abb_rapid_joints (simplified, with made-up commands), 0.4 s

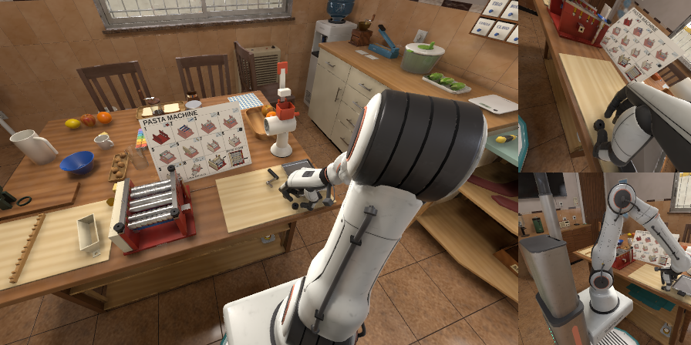R joints 41 11 130 41 54 -136, 449 -163 31, 0 0 -100, 79 62 0, 16, tips 24 40 155, 25 93 157, 9 62 105, -14 57 94, -30 55 85. Torso joints 417. Base. Head -18 46. Camera 18 131 725, 66 -21 -72, -30 -95 0
MoveAbsJ [41.4,11.1,129.9,40.5,53.9,-135.8], v10, fine, tool0;
g_MoveTo 16.1;
Set_thumb [24.0,40.0,154.8];
Set_index [24.5,93.2,156.6];
Set_middle [8.9,61.7,105.2];
Set_ring [-13.7,57.4,93.9];
Set_little [-30.1,55.3,84.5];
Set_torso [417.2];
Set_base [0.0,0.0,0.0];
Set_head [-17.7,45.8];

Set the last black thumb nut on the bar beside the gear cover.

MoveAbsJ [41.4,12.9,130.8,43.1,52.7,-139.6], v50, fine, tool0;
g_MoveTo 16.7;
Set_thumb [23.5,40.6,154.8];
Set_index [24.5,93.0,156.6];
Set_middle [8.8,61.8,105.5];
Set_ring [-13.7,57.5,93.9];
Set_little [-30.5,55.7,84.2];
Set_head [-17.6,45.9];
